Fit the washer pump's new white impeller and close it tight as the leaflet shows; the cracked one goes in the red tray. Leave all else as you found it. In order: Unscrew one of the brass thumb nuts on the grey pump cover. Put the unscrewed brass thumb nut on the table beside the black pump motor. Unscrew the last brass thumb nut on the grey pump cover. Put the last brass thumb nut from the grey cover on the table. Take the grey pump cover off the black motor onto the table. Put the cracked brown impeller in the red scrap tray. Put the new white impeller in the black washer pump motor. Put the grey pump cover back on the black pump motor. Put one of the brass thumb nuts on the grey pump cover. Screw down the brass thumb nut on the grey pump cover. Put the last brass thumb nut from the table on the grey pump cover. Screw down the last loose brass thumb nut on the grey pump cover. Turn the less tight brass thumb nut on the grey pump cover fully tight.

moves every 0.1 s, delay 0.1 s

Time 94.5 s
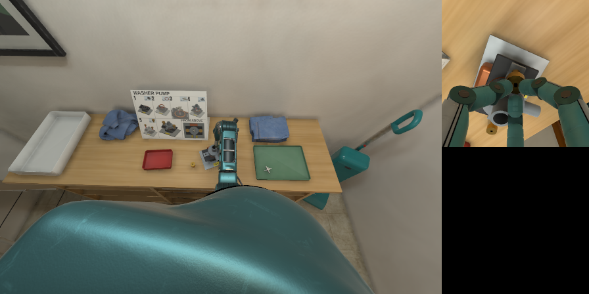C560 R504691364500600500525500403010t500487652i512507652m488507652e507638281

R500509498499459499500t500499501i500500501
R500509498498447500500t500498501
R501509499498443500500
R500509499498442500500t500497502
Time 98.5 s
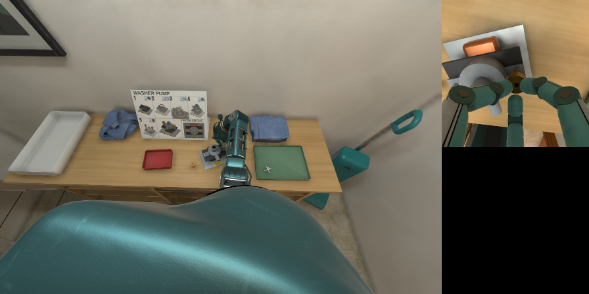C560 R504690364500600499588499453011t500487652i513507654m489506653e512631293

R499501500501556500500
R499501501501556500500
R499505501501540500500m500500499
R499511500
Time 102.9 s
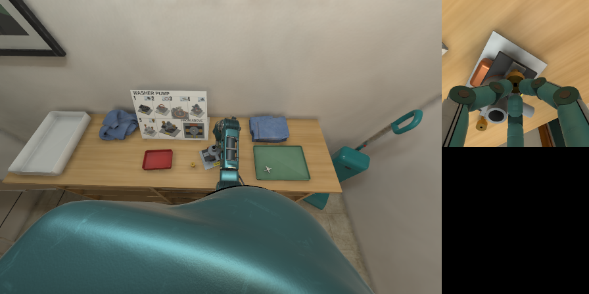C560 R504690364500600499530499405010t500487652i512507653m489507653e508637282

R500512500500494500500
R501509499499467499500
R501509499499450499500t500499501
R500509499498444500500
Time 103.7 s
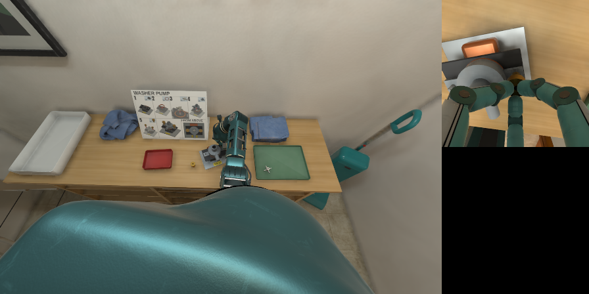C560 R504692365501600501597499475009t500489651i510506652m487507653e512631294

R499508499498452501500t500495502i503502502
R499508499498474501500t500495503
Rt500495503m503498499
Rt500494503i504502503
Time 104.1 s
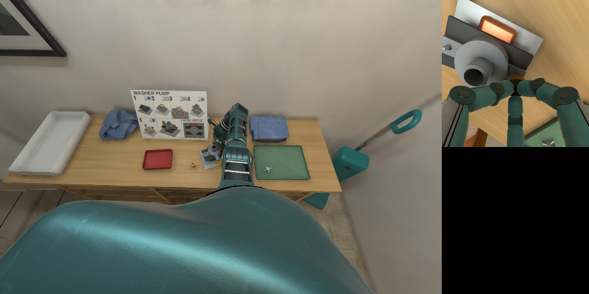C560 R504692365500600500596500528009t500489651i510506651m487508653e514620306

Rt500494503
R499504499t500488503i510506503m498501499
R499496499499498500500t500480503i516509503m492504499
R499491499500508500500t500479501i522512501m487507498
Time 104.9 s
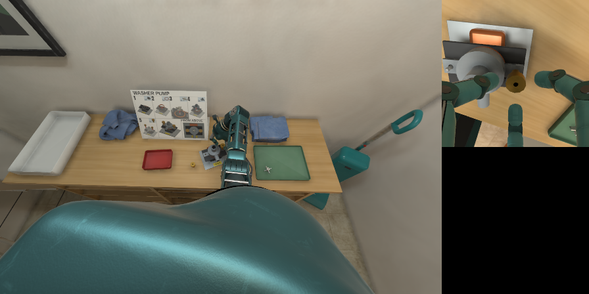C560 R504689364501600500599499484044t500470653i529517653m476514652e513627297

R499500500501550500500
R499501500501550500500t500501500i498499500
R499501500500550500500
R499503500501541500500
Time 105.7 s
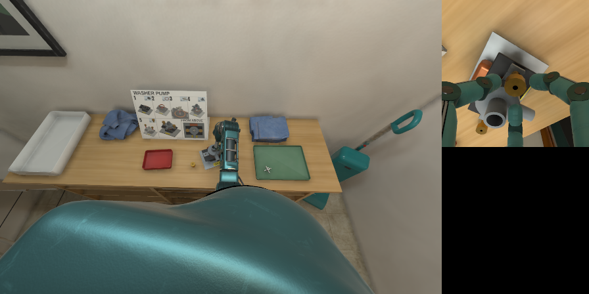C560 R504693364500600500537500407039t500472652i524514653m476514652e508638282

R500507500
hold
hold
R500500500
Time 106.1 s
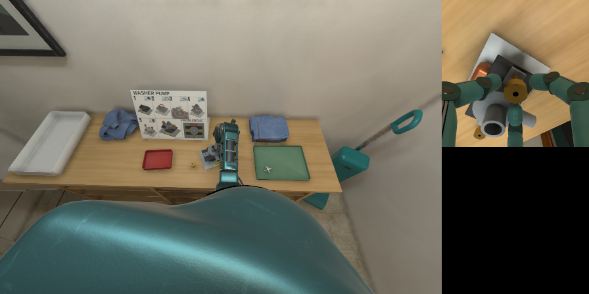C560 R504695364500600500537500407039t500472652i524514653m476514652e508638281

hold
hold
R500501501t500505500i495497500m503498501
R501501501500496500500t500511500i490494500m508495501
R501501501500484500500m510494500
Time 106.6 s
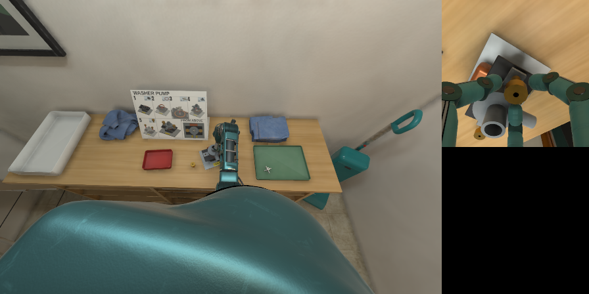C560 R504696364500600500538500407035t500475652i522513653m477513653e508638282

R500500500500471500500t500504498i494496497m506497497
R500500500499464501500t500508496i488493493m510494494
R500500500499463501500t500514492i482489488m516491490
R500500500500463500500
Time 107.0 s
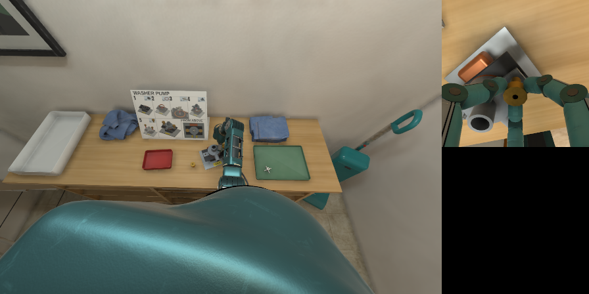C560 R504696364500600499568499427024t500480652i517510652m483510652e510635286

R500499500500466500500
R500497500500478501500
R500496500
R500497500t500511495i486491492m512493493
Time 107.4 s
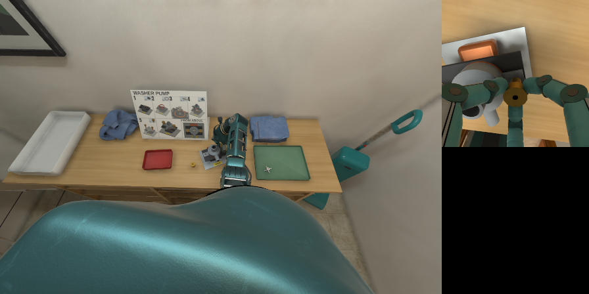C560 R504695364500600500593500464022t500481651i517510651m483510651e513631293

Rt500508496i489493494m510494495
Ri489493494
Rt500509496i489493494
R500499500i488493494m509494495
R500492500
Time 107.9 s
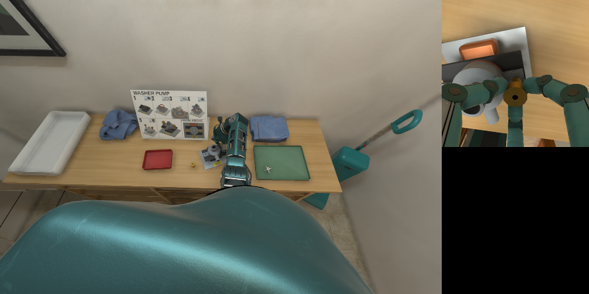C560 R504695364500600500594500465022t500481651i517510652m483510651e513630293

R500484499
R503475499500503500500
R508473499500506500500t500510496i488492494m510494495
R522490497500508500500t500511495i486491492m512492494
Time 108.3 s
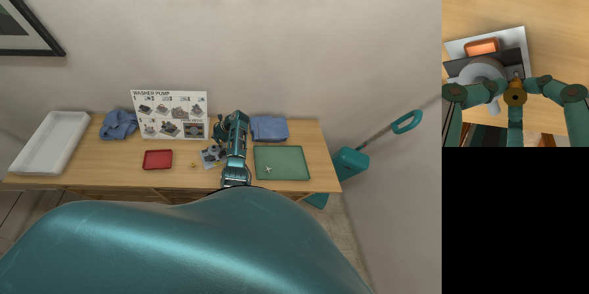C560 R504690364500600500594500465022t500481651i517510652m483510651e513631292

R536513494500509500500t500513494i484490491m514491493
R540530493499510500500i483489490m515491492
R538537495500509500500t500514494i483489491
R532539496500507499500i483489491
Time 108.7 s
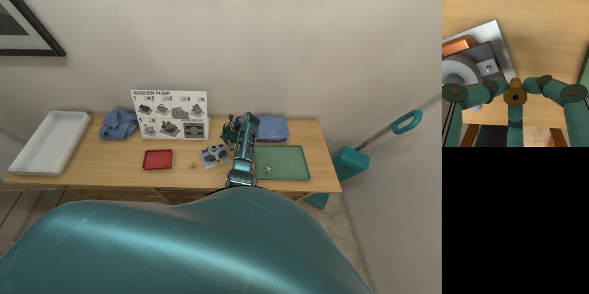C560 R517691362500600499587500452022t500481651i517510651m483510651e518632290

R526537496500506499500i483489491
R517533497500506499500i483489490m514491492
R509528499501505500500i483489490m514491492
R504520500i483489490m514491492
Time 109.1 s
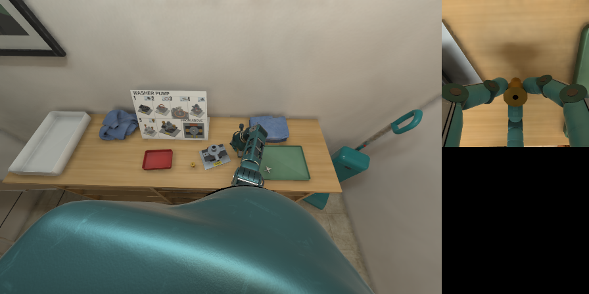C560 R528706360500600499583499444022t500481652i517510652m483510651e523630291

R502514499i483489490m514491492
R500507500i483488490m514491492
Ri483488490
Ri483488490m514491493
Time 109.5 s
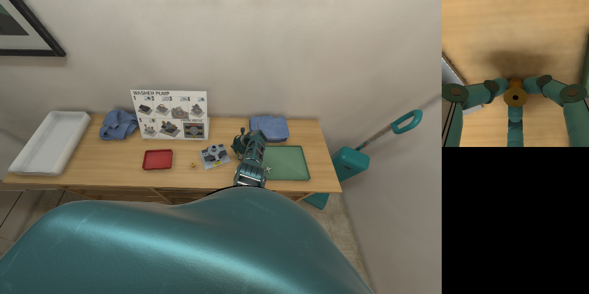C560 R530714360500600500581500441022t500481652i517510652m483510651e524628294

Ri483488490m514491493
Rt500510495i487491493m510493495
Rt500503498i496497498m504498498
Rt500499500i501500500m499500500
Rt500499500
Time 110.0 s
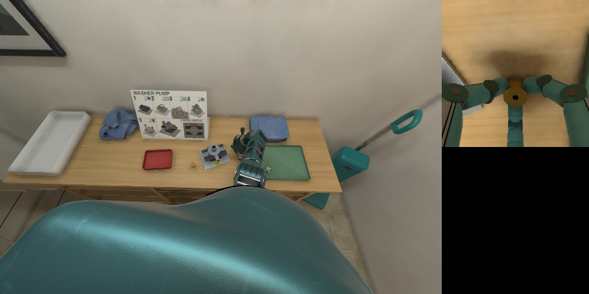C560 R530714360500600500581500441022t500481651i517510652m483510651e524628294

Rt500498500i501501500m499501500
Rt500498500i502501500m498501500
Rt500494500i505503500m495503500
Rt500492501i508505500m492504501
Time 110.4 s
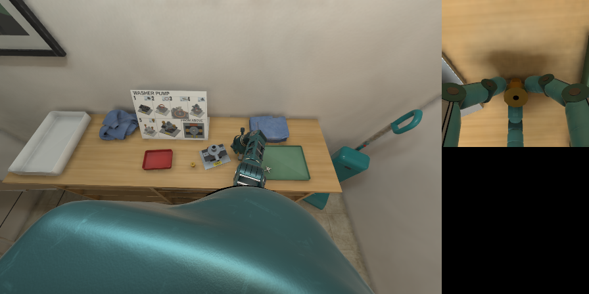C560 R530714360500600500581500441027t500478652i519511652m481511651e524628294

Ri506504500m494503501
hold
Rt500498500
Rm499501500
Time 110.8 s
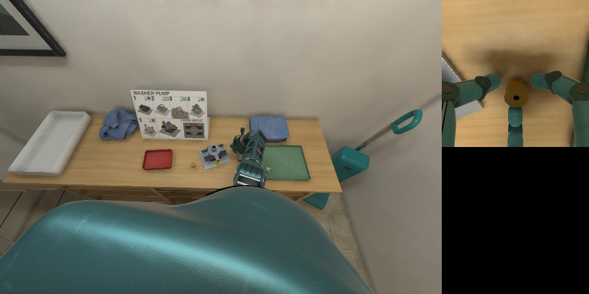C560 R529714360500600500581500441042t500471652i526515652m475514652e524628294

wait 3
R500489500
R500479500501499499500
R497478499504493498500
R494481499506486496500
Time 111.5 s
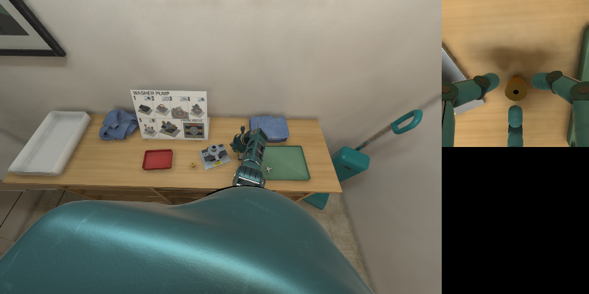C560 R530710360500600501581500442044t500470652i526515652m474515652e523630291

R490482499507483495500
R487482500508483495500
R484483499508484496500
R481483499508484496500
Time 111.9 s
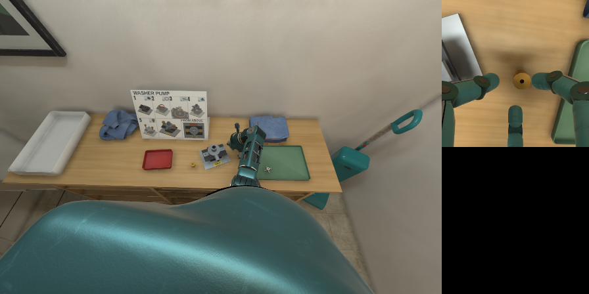C560 R527702360505599510591500458044t500470652i526515652m474515652e519635284

R481483499508483496500
R481484499508483496500
R482485500508483496500
R482486500508483495500
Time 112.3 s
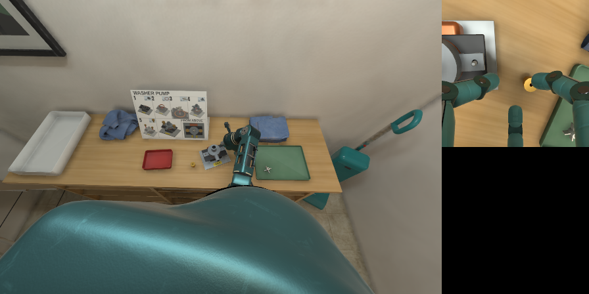C560 R518694360507596526599497485044t500470652i526515652m474515652e515638279

R483486500508484495500
R482488499508484496500
R482488499508483496500
R481489499508483496500
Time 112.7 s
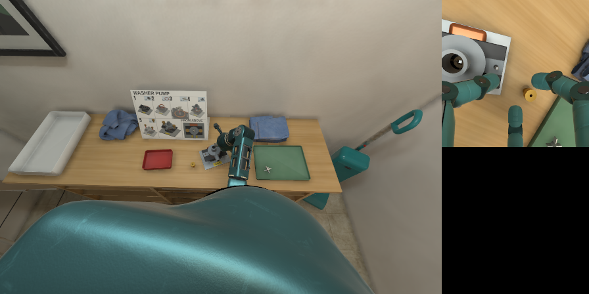C560 R510688361506592539599490509044t500470652i526515652m474515652e512640275

R481490500508483495500
R480492500508484495500
R479494500508484496500
R478496499508483496500
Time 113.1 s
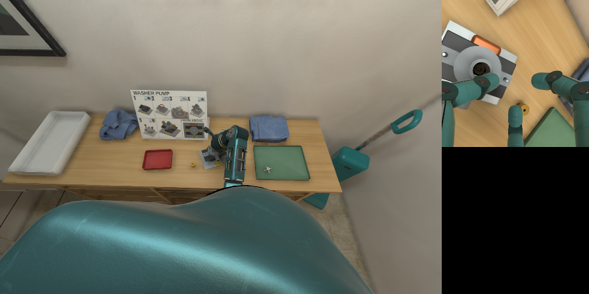C560 R503684361502587550594481529044t500470652i526515652m474515652e510641272

R480496500507484496500
R482497500506487497500
R489498500504492498500
hold
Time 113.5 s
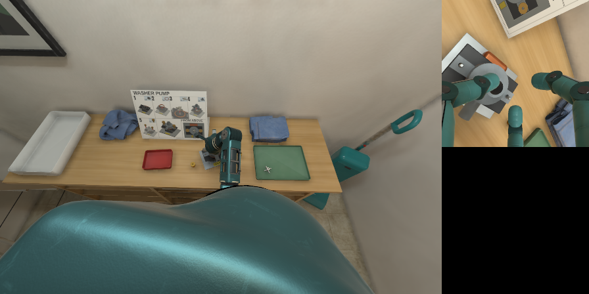C560 R493682361493580559582471548044t500470652i526515652m474515652e508642271

hold
hold
R502510500t500498500i502501500m498501500
R502519500
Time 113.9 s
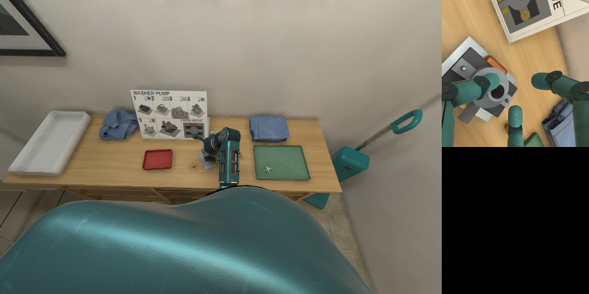C560 R492681361492579560581470550044t500470652i526515652m474515652e508642270

R502524500
R501524500
R500520500
R500513500
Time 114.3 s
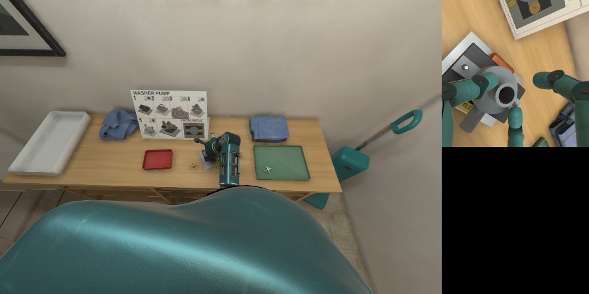C560 R493689361492580560581470550048t500468652i528516652m472516652e508642269

R500506500
R500502500500501500500
hold
R501502500t500498501
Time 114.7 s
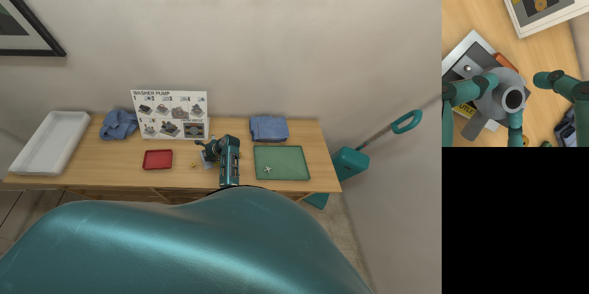C560 R492694361492579560581470550048t500469652i528516652m472516652e508643270

R501502500500500500500t500501501i498499500m502499500
Rt500507500i493496500m507496500
Rt500511500i490494500m510494500
R500499500t500511500i490494500m510494500
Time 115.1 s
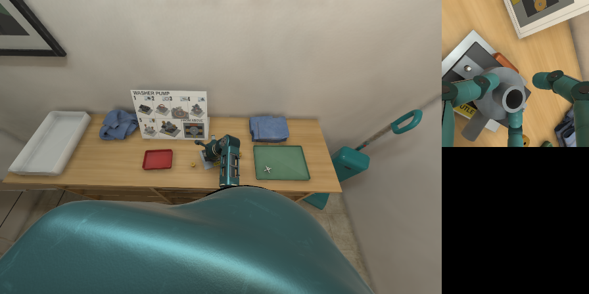C560 R492694361492579561581470550043t500471652i526515652m474515652e508643269

R500494500t500501499i497498498m503499498
R500489501t500505497i494497496m508495495
R500486501t500504497i497498497m507496495
R500483500t500509497i494497498m509495497
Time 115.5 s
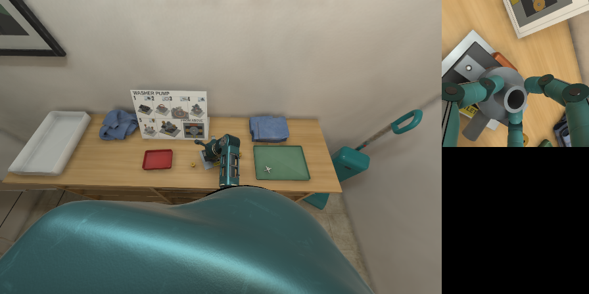C560 R492692361493579560581470550030t500475652i518510651m479512652e508643269

R500483500t500510497i494496498m510494496
R500489500t500512496i493496497m512493495
Rt500513495i493496497m515491493
Rt500514494i492495496m517489491
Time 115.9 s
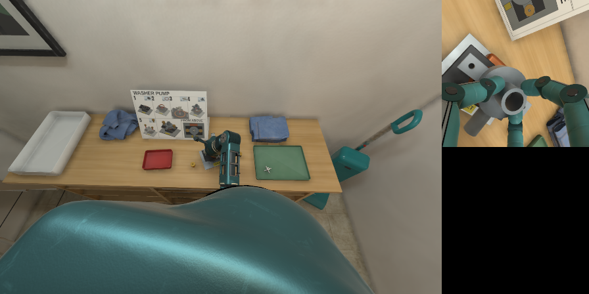C560 R492686361493579560581470550025t500477652i514508649m479512652e508642270

Rt500515493i491495495m519488490
R500499500t500516492i491495495m520488489
R500493500m519487489
R502487499i492495496m519487489
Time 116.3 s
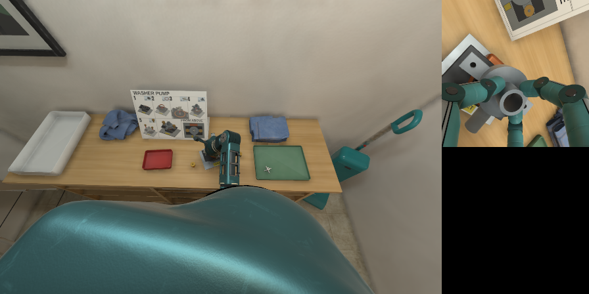C560 R492686361493579560581470550024t500477652i512507648m480512652e508642269

R508486493498502500500m519487489
R516491484496505500500m519487490
R525500476496506500500m519486490
R531509470496505500500i493496496m519486489
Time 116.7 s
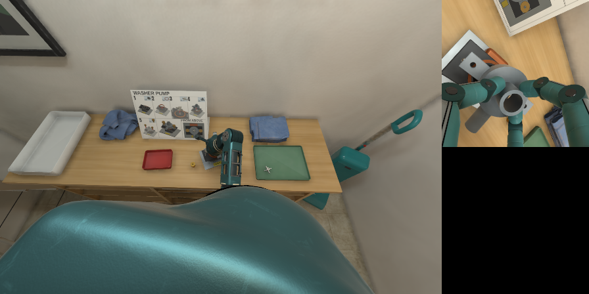C560 R496681358494581559583471548023t500478652i512507648m480512652e509643268

R533514468495505500500m519486489
R533517468495506500500m519486489
R531522470495507500500i493496497m519485489
R527528474494507500500m518485489
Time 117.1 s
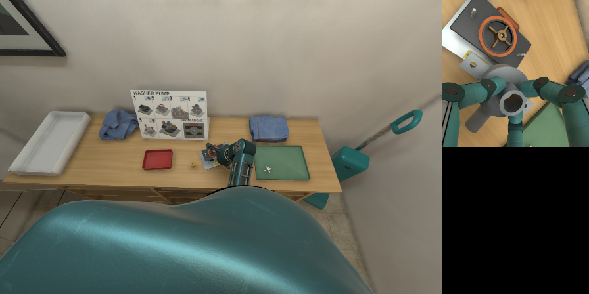C560 R509686345498584553587475543023t500477652i512507648m480512652e510645259

R517535483494507500500t499516493m518485489
R508538492496506500500t499516493m518485489
R502534497497504500500t499516493m518484489
R500527500498503500500t499516493m518484489
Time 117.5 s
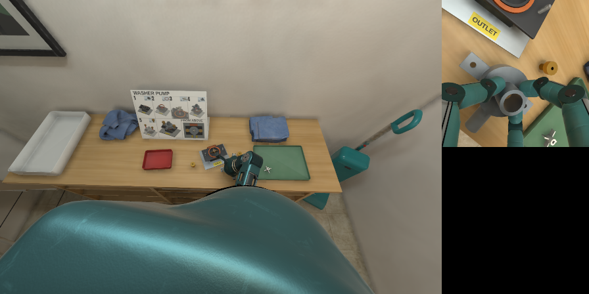C560 R518700337503588547591478536023t500478652i512507649m480512652e510646254

R500519501m518484489
R500512500m518484489
R500506499i494496497m518484489
Rm518483489
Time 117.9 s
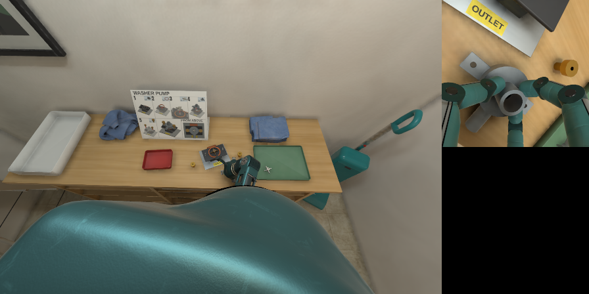C560 R518709336504589545592479534023t500477652i512507649m480512652e510646254

R500501499499500500500t499516492m517484489
Rt499516492m517484489
Rt499512495i495497498m514489493
R500500500t500504498i498499499m505496498
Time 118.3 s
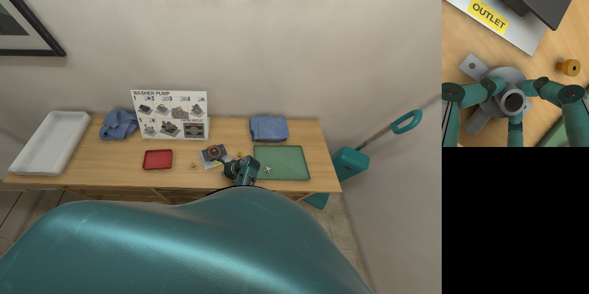C560 R518710336504589545592479534024t500478652i513507649m480512652e510646255

R500499500t500499500i501500500m499500500
R500498500t500499500i501501500
Rt500499500i502501500m499501500
R500497501t500498500i502501500m499501500
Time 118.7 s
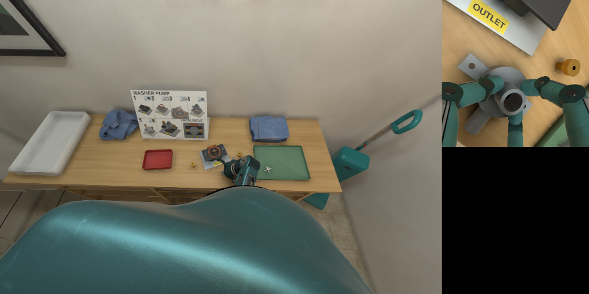C560 R518709336504589545592479534027t500475652i514508650m478513652e510646255

R500496501t500495500i507504501m495503500
R500497500t500492500i511506502m493504500
Rt500495500i511506502m495503500
hold
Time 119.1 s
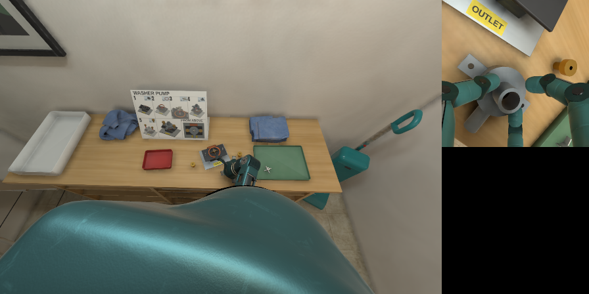C560 R518708336504589545592479534042t500469652i521512651m473516652e510646255

Ri505503501
R500499500
R500491500
R499482501
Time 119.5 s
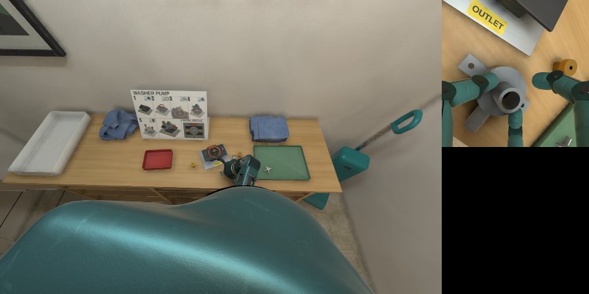C560 R518708336504589545592479534048t500468652i527516652m472516652e510646255

R494474504502503499500
R487471508504507499500
R476477514505510498500
R467485521506511498500
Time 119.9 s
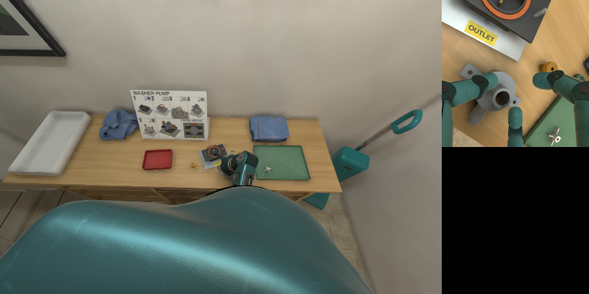C560 R514697339508588548593477527048t500468652i528516652m472516652e509646253

R461491524506511498500
R462493525506511498500
R467495522505509499500
R472496518504508499500
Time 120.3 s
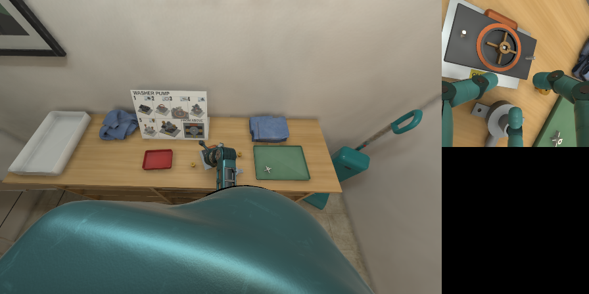C560 R499693349520583552595472509048t500468652i528516652m472516652e507646254

R479497513504506499500
R485497509503504500500
R492499504
hold
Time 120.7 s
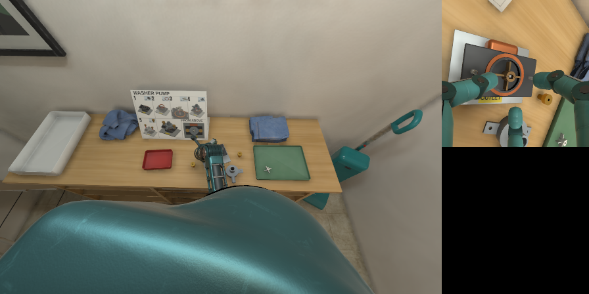C560 R491692354525581554596470500048t500468652i528516652m472516652e504645258

hold
hold
R503506505t500505500i496498500m504498500
R505513510t500509500i492495500m508495500
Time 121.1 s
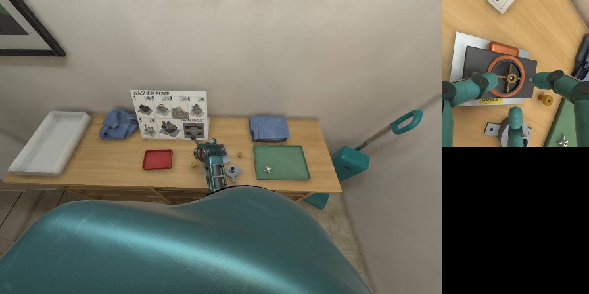C560 R490692355525581554596471500048t500468652i528516652m472516652e504645259

R506516512501500499500t500508497i489494496m511493496
R506516511t500500501i499500500m501500500
R504513509t500502501i499499501m502499501
R503509506t500510497i489493495m512493495
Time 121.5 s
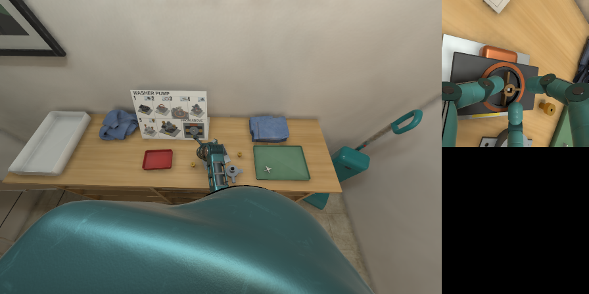C560 R493698359525580554595470500030t500476651i519511650m480511650e504644262

Rt500501500i500500501m500500501
Rt500505498i494497498m506497498
R500500500t500507498i494496498m506496498
Rt500506498i494496497m506496497
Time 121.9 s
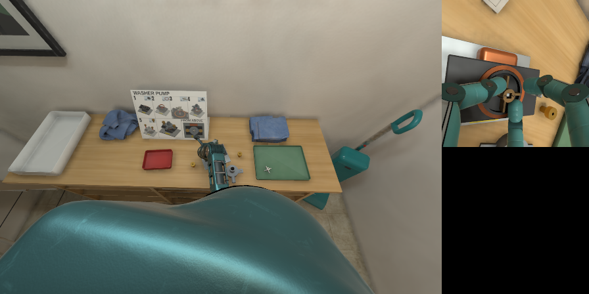C560 R493700361525580554595470500021t500480651i516509650m484509650e504644264

Rt500495502i506503503m494503503
Ri506503504m494503503
Rt500496502i502501504
Ri498499501
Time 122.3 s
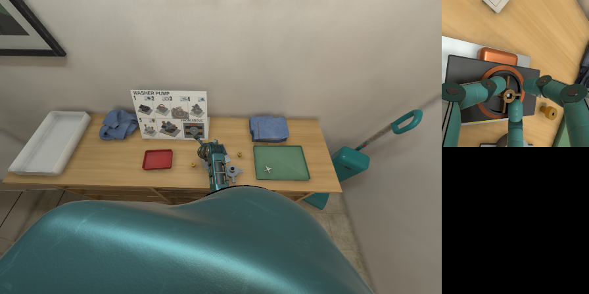C560 R493700361525580554595470500025t500477652i517510652m482510652e504644264

Ri496498500
Ri496497500
Ri496498500
Rt500504498i496498498m505497498
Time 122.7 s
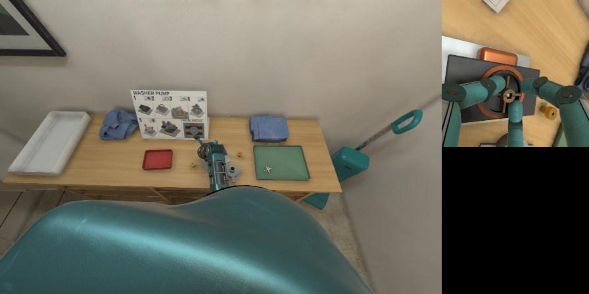C560 R493700361525580554595470500023t500477653i513507652m481511652e504644264

Rt500502500i499499500m501500500
Rt500506500i499500500m504498500
Rt500509501i500500501
Rt500502500m503498500
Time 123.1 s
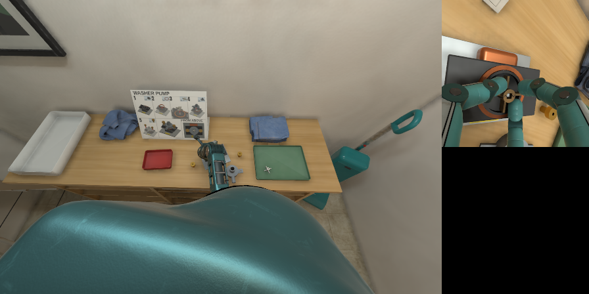C560 R493700361525580554595470500018t500480652i511506652m483510652e504644264

Rt500498499m504498500
Rt500504498i498499499m502499499
Rt500510497i493496496m506497497
Rt500512497i492495496m506496497
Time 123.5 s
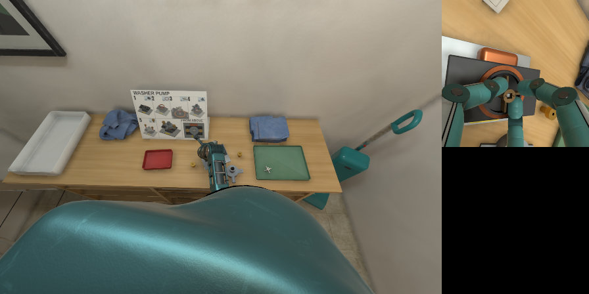C560 R493700361525580554595470500014t500482653i510506652m486508652e504644264

R500497500t500509497i495497497m505497497
R501494500t500509496i497498498m506496496
R501491499t500510496i497498498m508495495
R501489499m509494495
